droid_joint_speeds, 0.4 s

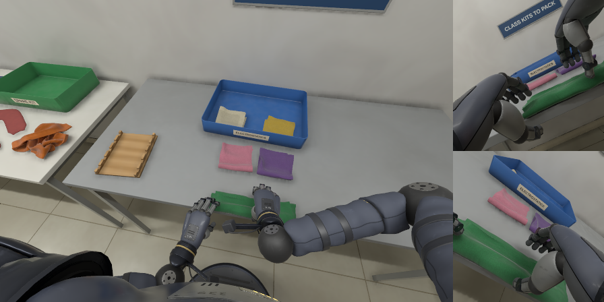R joints 61 27 -116 129 -3 -96 115, 370 -41 47, 22 8 -97, 97 2 22, 64, tips 16 8 125, 21 87 125, 4 87 126, -13 87 122, -28 89 109. L joints -17 41 -60 121 -81 -54 108, 323 90 26, 63 -25 -73, -76 1 -66, 56, tips 15 -11 124, 21 -82 125, 4 -82 125, -13 -83 122, -28 -85 109. Torso joints 786. Base. Head 10 52. Camera 124 14 640, 60 11 -79, 17 -98 0

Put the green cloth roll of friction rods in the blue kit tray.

[-0.21, 0.30, -0.30, 0.08, -0.93, -0.02, 0.17, 0.36, -0.002, -0.007, 0.000, -0.001, 0.001, 0.000, 0.000, 0.000, 0.000, 0.000, 0.000, 0.000, 0.000, -0.004, 0.000, 0.07, -0.12, 0.02, 0.04, 0.31, 0.03, -0.30, 0.39, -0.001, 0.003, 0.000, 0.000, -0.003, 0.000, 0.000, 0.000, 0.000, 0.000, 0.000, 0.000, 0.001, -0.003, 0.000, 0.001, 0.000, 0.000, 0.000, 0.00, 0.00]
